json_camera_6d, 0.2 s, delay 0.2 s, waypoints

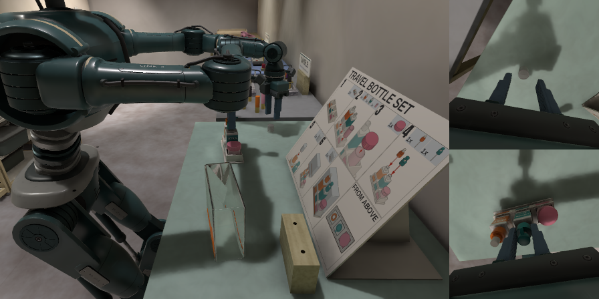R 21 -81 871, 3 89 46, 8 46 -89, 26. L 169 -128 1020, 3 89 46, 41 41 -81, 46. Base. Camera 428, -2 -89 -46
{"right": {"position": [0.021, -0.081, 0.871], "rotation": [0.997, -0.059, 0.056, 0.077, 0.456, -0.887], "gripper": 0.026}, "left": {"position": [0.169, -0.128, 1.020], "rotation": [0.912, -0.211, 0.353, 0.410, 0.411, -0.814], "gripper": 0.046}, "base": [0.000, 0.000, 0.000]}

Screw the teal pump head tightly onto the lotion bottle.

{"right": {"position": [0.021, -0.075, 0.873], "rotation": [0.997, -0.058, 0.056, 0.077, 0.456, -0.887], "gripper": 0.018}, "left": {"position": [0.169, -0.128, 1.020], "rotation": [0.912, -0.211, 0.353, 0.410, 0.411, -0.814], "gripper": 0.046}, "base": [0.000, 0.001, 0.001]}
